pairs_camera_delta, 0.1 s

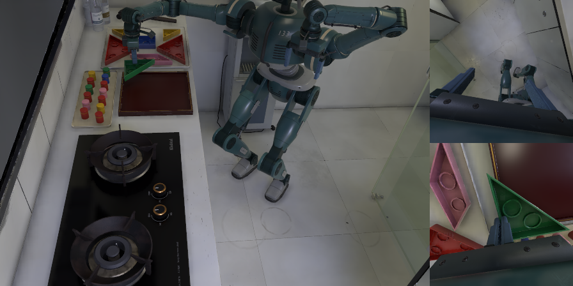R -360 -373 1774, -6 74 68, 17 67 -72, 3. L 306 -262 1396, -6 74 67, -78 -45 43, 110. Base. Camera 1021, 6 -74 -67

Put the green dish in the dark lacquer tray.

R: position x=+1 y=+17 z=-7 rotation rx=-0.1 ry=+1.8 rz=+1.7 grip=-3 | L: position x=+0 y=+0 z=+0 | base forward=+0 left=+0 turn_left=+0.0
